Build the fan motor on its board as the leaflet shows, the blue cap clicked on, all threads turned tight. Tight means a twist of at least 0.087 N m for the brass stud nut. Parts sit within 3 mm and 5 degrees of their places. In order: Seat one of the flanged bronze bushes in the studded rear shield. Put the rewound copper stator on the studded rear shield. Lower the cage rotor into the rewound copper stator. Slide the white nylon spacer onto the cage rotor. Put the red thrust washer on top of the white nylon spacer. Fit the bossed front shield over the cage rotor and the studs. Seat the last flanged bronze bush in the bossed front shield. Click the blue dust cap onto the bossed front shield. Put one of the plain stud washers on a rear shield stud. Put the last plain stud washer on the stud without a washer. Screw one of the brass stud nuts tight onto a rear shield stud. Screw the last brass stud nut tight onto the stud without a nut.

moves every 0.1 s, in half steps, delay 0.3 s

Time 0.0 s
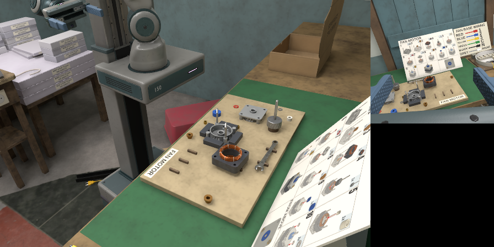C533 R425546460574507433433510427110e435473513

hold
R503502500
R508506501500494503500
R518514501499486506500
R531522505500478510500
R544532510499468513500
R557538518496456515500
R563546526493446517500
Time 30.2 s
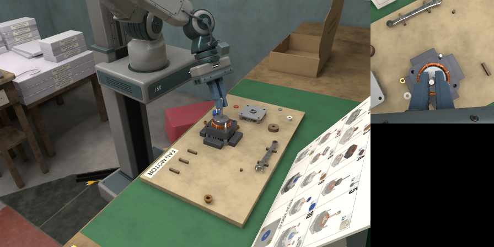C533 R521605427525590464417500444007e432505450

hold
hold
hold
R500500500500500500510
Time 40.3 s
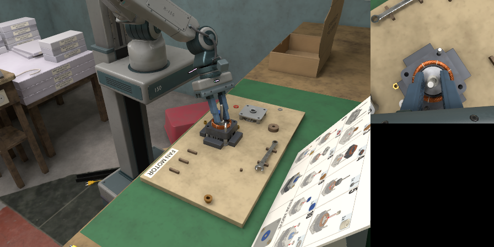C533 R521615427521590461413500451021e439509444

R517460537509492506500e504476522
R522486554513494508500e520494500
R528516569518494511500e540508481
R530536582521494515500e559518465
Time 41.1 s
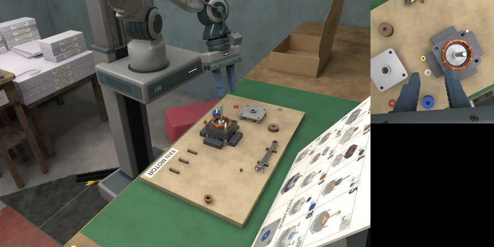C533 R527602443516596476417500445033e444499451

R529548578518494514500e579546470
R523544565515494511500
R514536539509494506500
R505528516505496504500
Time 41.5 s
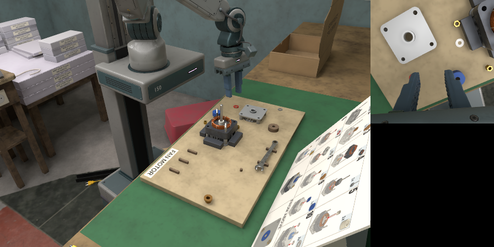C533 R535613462505600492420500440033e461508443

R501516504
hold
hold
R500500500
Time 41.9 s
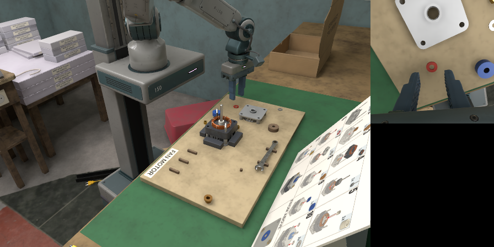C533 R538621472499600500422499437033e472515439

R500502500
R500510500
R500518500
R500528500
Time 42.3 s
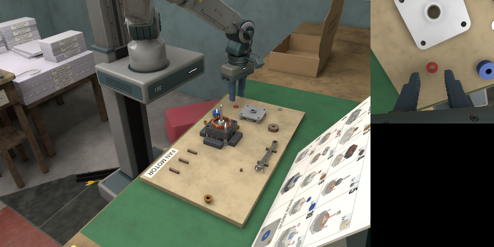C533 R538622472499600500422499437033e472515439

R500536500
R500532500
R500524500
R500512500e505512494
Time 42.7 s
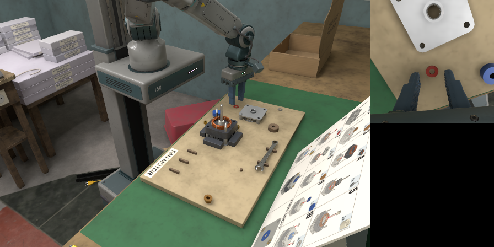C533 R538627472499600500422500437033e474517438

R500504500499498498500e499508496
hold
R500502500500500500500
hold
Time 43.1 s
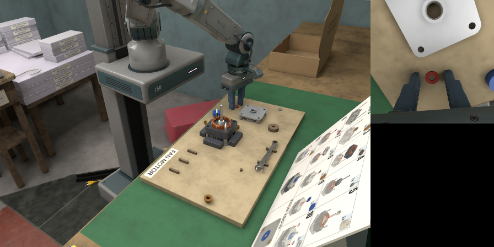C533 R538631472499600500422499437033e476520437

hold
R500502500500500500482
hold
hold
hold
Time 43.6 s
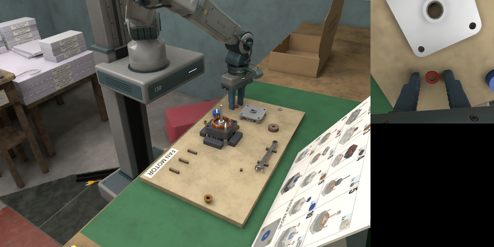C533 R538631472499600500423499437033e476520436

hold
R500502500500500500497
hold
hold
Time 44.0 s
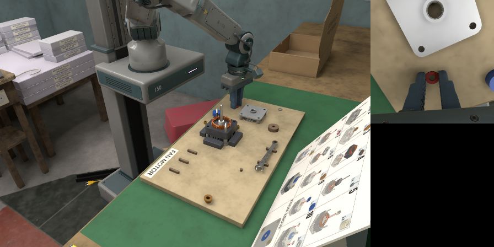C533 R538631472499600500423499437017e476520436

R497492492500504500500
R493480480500508500500
R485464462500510500500
R477454445500514500500
R472442431500516500500e421468510
R466436423500516500500e416472514
